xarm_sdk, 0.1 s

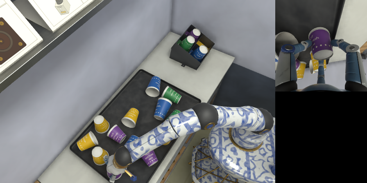R 674 257 64, 34 -1 -94, 81 51 28, 59, tips 0 -37 146, 33 19 147, -33 19 146. Base. Camera 439 492 1111, 16 -54 -83, -98 -17 -7
arm.set_servo_cartesian([674.3, 256.6, 63.9, 163.3, 10.4, 119.0])
arm.set_gripper_position(355)
arm.move_thumb(0.0, -37.2, 146.3)
arm.move_index(33.0, 19.0, 146.6)
arm.move_middle(-32.7, 18.9, 146.4)
base.move(0.0, 0.0, 0.0)

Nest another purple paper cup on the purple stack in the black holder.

arm.set_servo_cartesian([674.3, 256.6, 64.8, 163.3, 10.4, 119.0])
arm.set_gripper_position(254)
arm.move_thumb(0.0, -31.3, 144.8)
arm.move_index(24.0, 13.5, 144.1)
arm.move_middle(-23.7, 13.4, 143.8)
